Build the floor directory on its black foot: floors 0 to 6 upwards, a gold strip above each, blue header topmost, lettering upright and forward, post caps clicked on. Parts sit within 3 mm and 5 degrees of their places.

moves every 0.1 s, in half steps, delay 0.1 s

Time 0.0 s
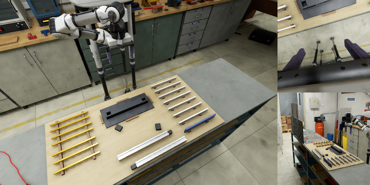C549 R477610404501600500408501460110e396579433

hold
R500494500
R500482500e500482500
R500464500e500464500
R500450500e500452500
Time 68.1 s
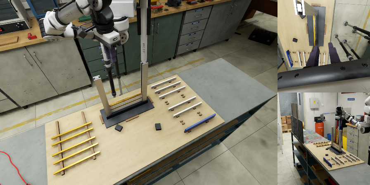C549 R471588375501600500430501572026e397571412

R514464509500460500500
R517470511500462500500
R520474512501462502500
R524478515501462502500
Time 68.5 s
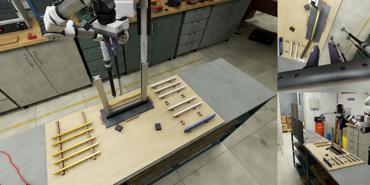C549 R474581378501600500413501550026e400568409

R526480515500462500500
R529482516500462500500
R530484518500462500500
R533488519500462500500
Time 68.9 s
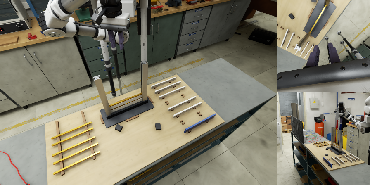C549 R479577381501600500403501524026e404564408

R535490520500462500500
R535492520500460500500
R538492520502460499500
R539494522502462499500
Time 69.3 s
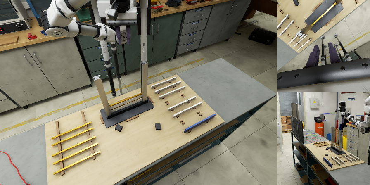C549 R486575385500600500400500496026e409561404

R542496523500462500500
R542500523500462500500
R543500525500462500500
R545502524500462500500
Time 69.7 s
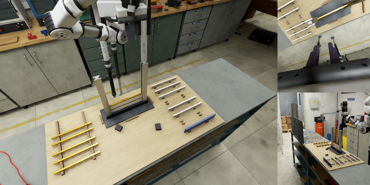C549 R495574390500600501405501468026e415561398

R545502525499462498500
R545504525502462499500
R545506524502460499500
R546508523500460500500
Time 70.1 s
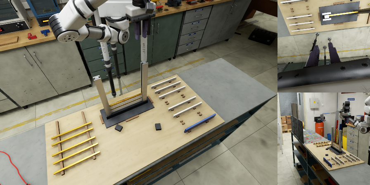C549 R504575395500600501417501444026e424561391

R545510524500462500500
R545512525500462500500
R545514524500462500500
R545516524500462500500
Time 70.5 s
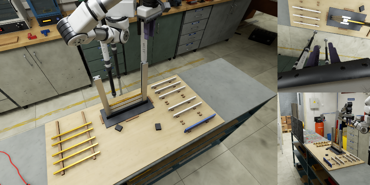C549 R512577400500600501434501425026e434562385

R542520523501462497500
R542522523501462497500
R542526523500462500500
R542528523500460500500
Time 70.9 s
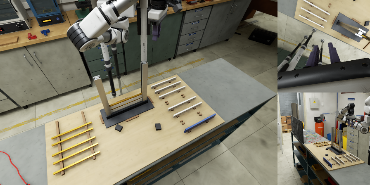C549 R522581405501600501460501408026e445565379

R542532523500460500500
R541536521500462500500
R541542521500462500500
R538546520500462500500
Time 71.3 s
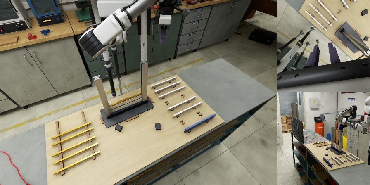C549 R531588410500600501487501401026e456569375

R536552521500462500500
R535558520499462498500
R535564520501462497500
R535574518502462499500
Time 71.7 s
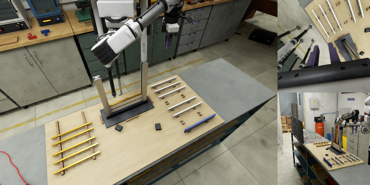C549 R539600414500600500515500401026e466576371

R532582517500462500500
R528582514500466500500
R522572511500474500500
R510544506500484500500
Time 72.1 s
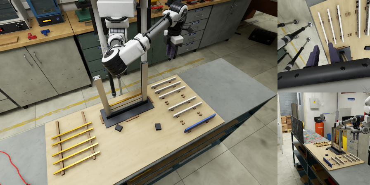C549 R545616418500600501540501408026e474588369

R504516503
hold
hold
R500498500e490474503
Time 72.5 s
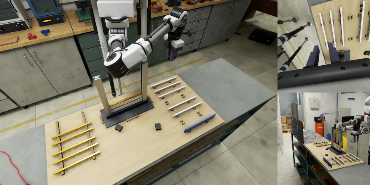C549 R546620418500600501544501410026e476592369

Re476446506
Re465422512
Re464414517
Re464414522
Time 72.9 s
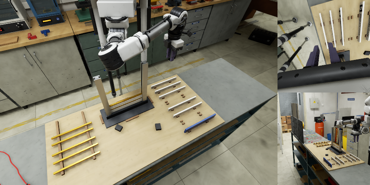C549 R546620418500600501544501410026e472583370

Re470416528
Re472416533
Re477418537
Re479420541
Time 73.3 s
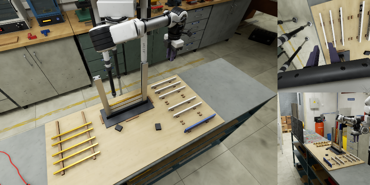C549 R546620418500600501544501410026e466565376

Re483426543
Re489442538
hold
hold
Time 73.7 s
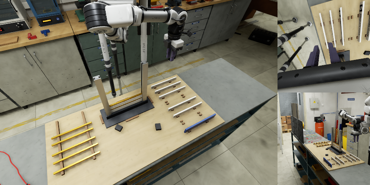C549 R546620418500600501544501410026e462550384

hold
R500508500
R500534500
R500562500
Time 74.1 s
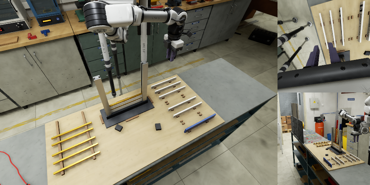C549 R546621418500600501544501410026e462549384

R502586499
R502598499
R500602500499500498500
R500602500
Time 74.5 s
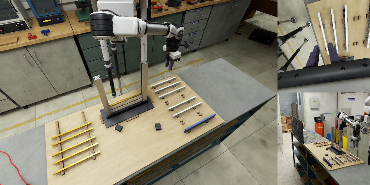C549 R546637418500600501544501410026e467555380

R500602500
R500596500
R500582500
R500564500
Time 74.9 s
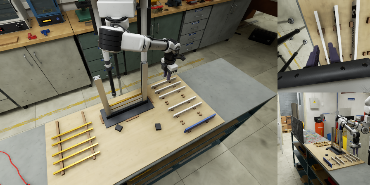C549 R546660418500600501544501410026e473565375

R500542500
R500526500500500500474
R500512500
R502504499
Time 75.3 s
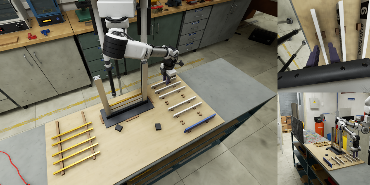C549 R546668418500600501544501410026e476572373

hold
R500500500
hold
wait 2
R499490498
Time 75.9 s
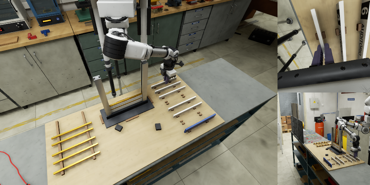C549 R546668418500600501544501410007e476572373

R498462496
R493432495
R483408486
R474398482
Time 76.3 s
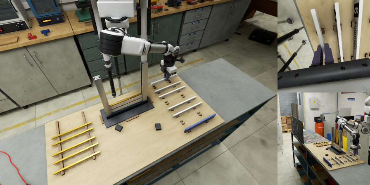C549 R545659418501600501544500410007e473569374

R470394478
R467396477
R466396475502500499500
R463398474
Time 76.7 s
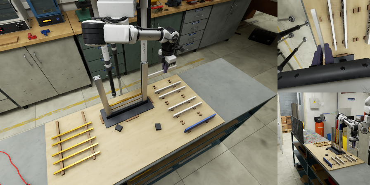C549 R539637413501600501544500410007e458561378

R462398471
R461400469
R457402466
R452406462
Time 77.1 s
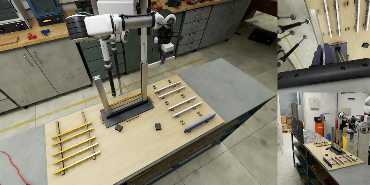C549 R532619408502600501544500410007e444558383

R448410458500500500500
R445414452
R440422448
R433434443502500499500
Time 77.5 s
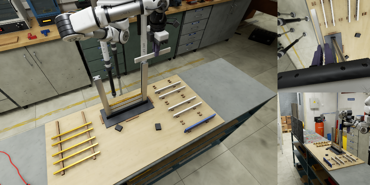C549 R520598398502600501544500410007e432559387

R426450435
R421464429
R420472427500502500500
R417478426
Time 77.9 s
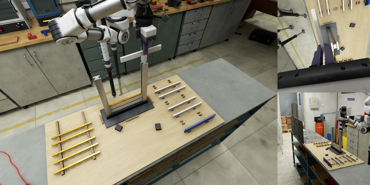C549 R505588384503600502544500410007e421564391

R416484425499500498500
R424496430
R442518447500500500500
R463530465
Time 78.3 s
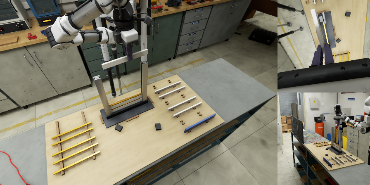C549 R490585371505600502544499410007e413572394

R483524484
R494508494
hold
hold
R503504501
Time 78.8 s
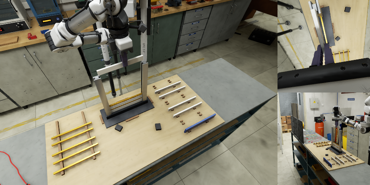C549 R485589366504600502544500410007e410576394

R503514501
R500522500
R496518497
R494510497
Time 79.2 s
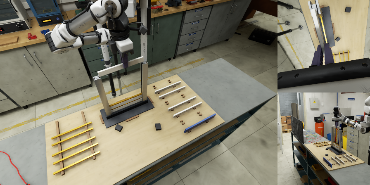C549 R486592366504600502544500410007e410578394

R496512497498500501500
R500524500497500504500
R503548501497500506500
R503572501
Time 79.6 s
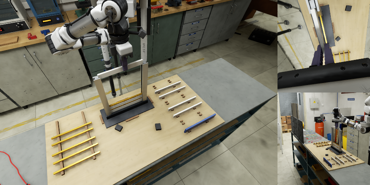C549 R485595366503600501544499410007e409580394

R501594502
R500608500
R500614500
R500614500
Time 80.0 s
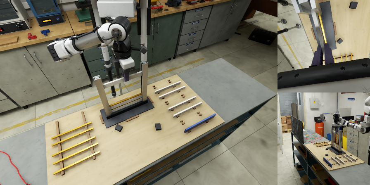C549 R485613366501600500544499410007e406591394

R500612500
R500604500
R500582500
R500554500500500500513
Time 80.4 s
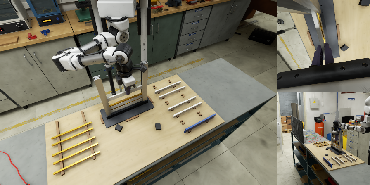C549 R485637366501600500544499410007e404606396

R500526500
hold
R500502500
R500502500500500500500
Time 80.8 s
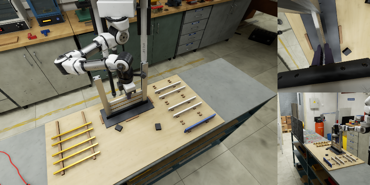C549 R485644366501600500544499410007e403611397

hold
hold
hold
hold
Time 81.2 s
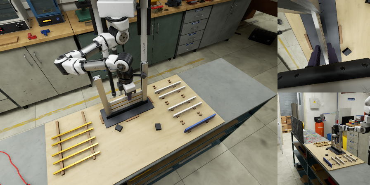C549 R485644366501600500544499410020e403611397

hold
R500490500
R503464501
R499438512
R484432538
R460440560
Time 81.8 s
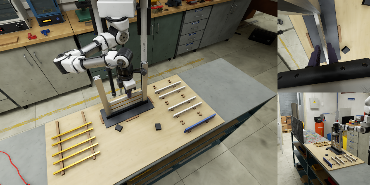C549 R486638367501600500544499410020e404608396

R437454568
R421468561500500500506
R406490541
R399510518
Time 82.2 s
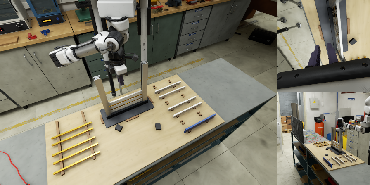C549 R474627379501600499544498410020e395606407

R398530496
R402542478
R408546463
R414544453501500502500
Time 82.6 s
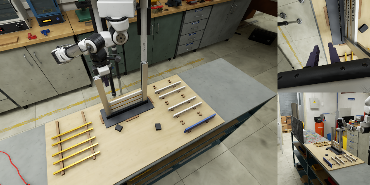C549 R453632379502600499544498410026e386615425

R419542442
R423540433
R429536422
R435532417
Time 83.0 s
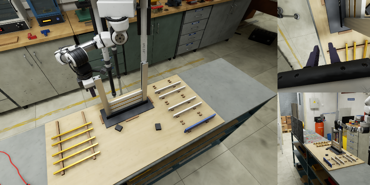C549 R436641368501600500544499410026e385621432

R441528411
R444526408
R448522403
R453520405
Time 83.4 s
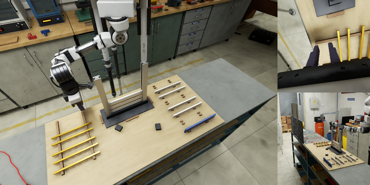C549 R423647350501600500544499410026e387621427

R463516413
R473514433
R485506460
hold
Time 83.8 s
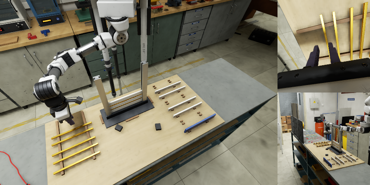C549 R415651333501600500544499410026e391619417

hold
hold
R500508500
R500532500
